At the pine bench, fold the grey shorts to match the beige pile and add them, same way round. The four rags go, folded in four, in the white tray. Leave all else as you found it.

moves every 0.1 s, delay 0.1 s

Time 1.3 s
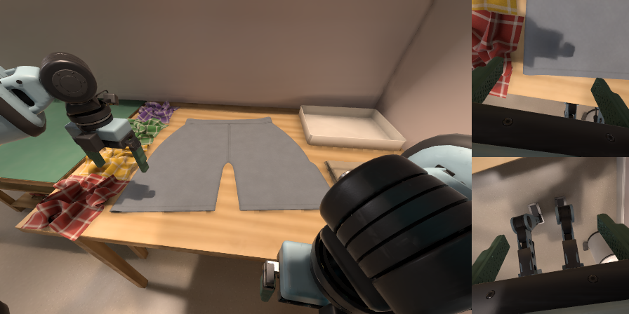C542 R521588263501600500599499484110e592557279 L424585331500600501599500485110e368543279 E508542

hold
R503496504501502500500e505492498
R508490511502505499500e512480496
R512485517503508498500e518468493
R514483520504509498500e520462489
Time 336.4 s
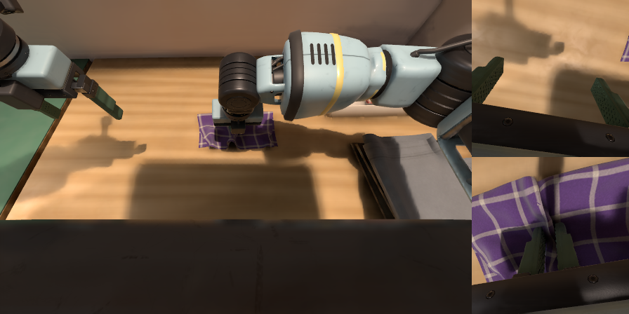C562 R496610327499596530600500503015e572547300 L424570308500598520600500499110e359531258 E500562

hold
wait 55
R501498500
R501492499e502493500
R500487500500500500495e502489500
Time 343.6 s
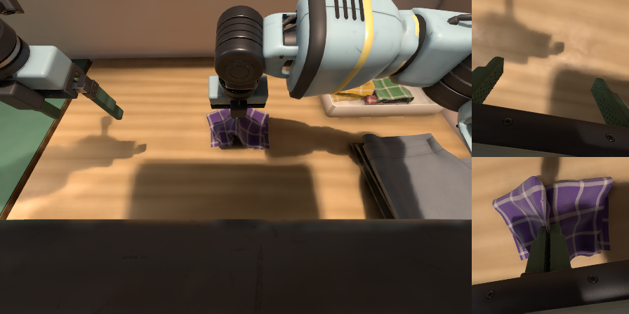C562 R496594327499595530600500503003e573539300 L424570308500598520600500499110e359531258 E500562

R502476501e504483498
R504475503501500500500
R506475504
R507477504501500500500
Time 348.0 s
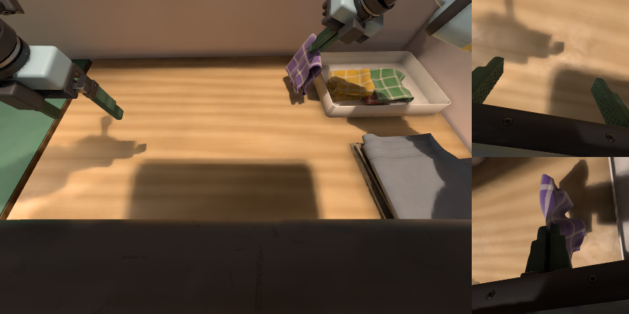C562 R546576363466587535593536501003e610540283 L424570308500598520600500499110e359532258 E500562

R526511510501501506500
R526512508501500505500
R526511507501500505500
R527511504500500506500
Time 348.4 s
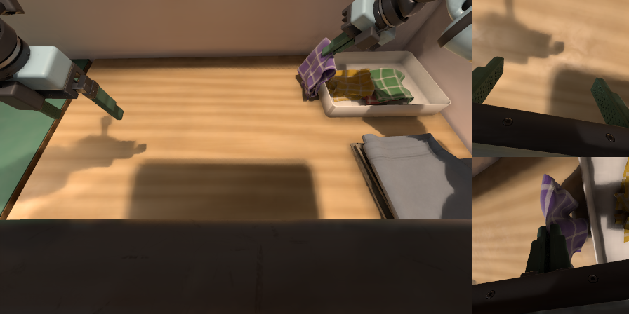C562 R557581367459584536590543501003e614545279 L424571308500598520600500499110e359532258 E500562

R528510502500501506500
R528510501500501505500
R528510500500500504500
R528509500500500504500e508504491
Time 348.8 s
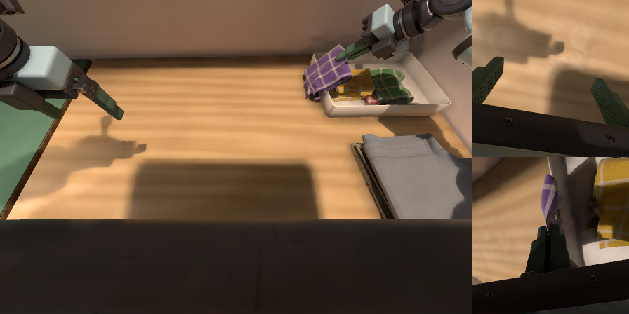C562 R569586368453580537586551501003e618550275 L424570308500598520600500499110e359532258 E500562

R529509500500500504500e507503492
R529509500500500504500e506504492
R528510500500500504500
R528511500
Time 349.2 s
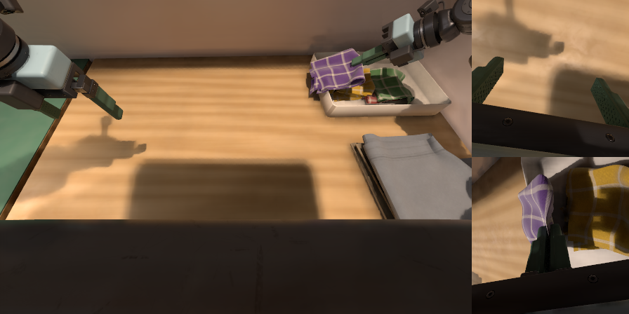C562 R581589367448577536583556501003e621551272 L424570308500598520600500499110e359531258 E500562

R528512500
R528513500
R526512501
R516508500
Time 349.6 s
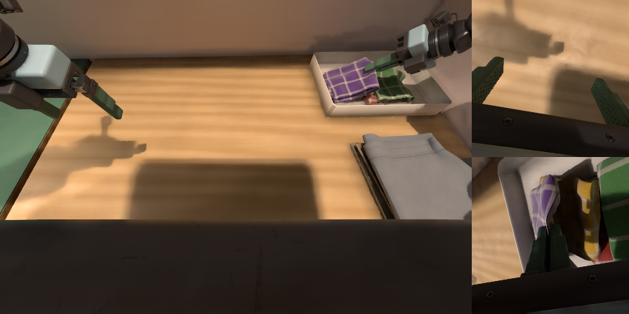C562 R594594367447577536582557501003e622553270 L424570308500598520600500499110e359531258 E500562

R505503500
hold
hold
R500500500
R501503500
